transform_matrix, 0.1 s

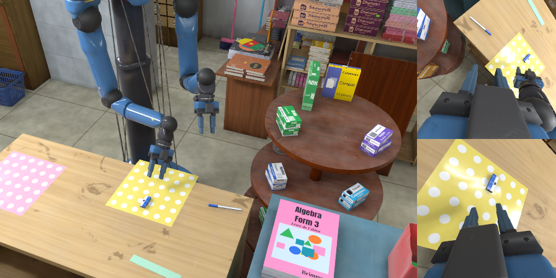R 506 -111 64, 45 -47 -76, -18 -88 44, 43. L 508 126 234, 50 -20 -85, -16 -98 13, 39. Camera 1607 -417 1225, -68 34 -65, 43 90 3
right matrix: 0.876 -0.183 0.447 0.506 0.056 -0.881 -0.469 -0.111 0.480 0.436 -0.762 0.064; gripper: 0.043
left matrix: 0.852 -0.162 0.497 0.508 -0.071 -0.978 -0.197 0.126 0.518 0.133 -0.845 0.234; gripper: 0.039

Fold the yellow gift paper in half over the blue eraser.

right matrix: 0.893 -0.050 0.447 0.490 0.191 -0.858 -0.477 -0.095 0.407 0.511 -0.757 0.065; gripper: 0.047
left matrix: 0.853 -0.162 0.497 0.509 -0.071 -0.978 -0.197 0.126 0.518 0.133 -0.845 0.233
